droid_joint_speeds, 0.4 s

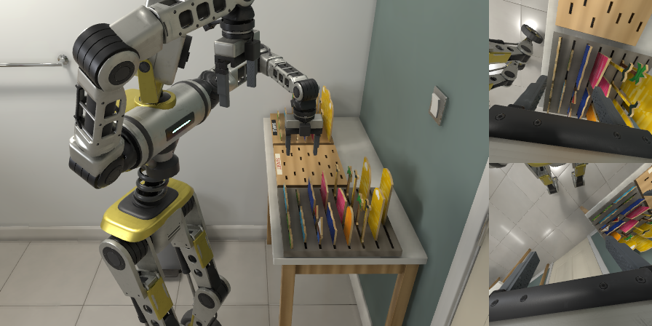R joints 155 11 -102 84 -27 100 -109, 279 1 558, 0 0 -100, 0 100 0, 110. L joints 50 93 -52 129 90 -88 -24, 301 362 221, 0 0 -100, 88 47 0, 75. Torso joints 459. Base. Camera 711 -759 927, -41 74 -54, 88 48 -1

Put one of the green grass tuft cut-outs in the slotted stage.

[0.00, 0.00, 0.00, 0.00, 0.00, 0.00, 0.00, 0.00, -0.37, -0.15, -0.32, -0.13, -0.49, 0.49, 0.05, 0.82, 0.000, 0.000, 0.000, 0.000]
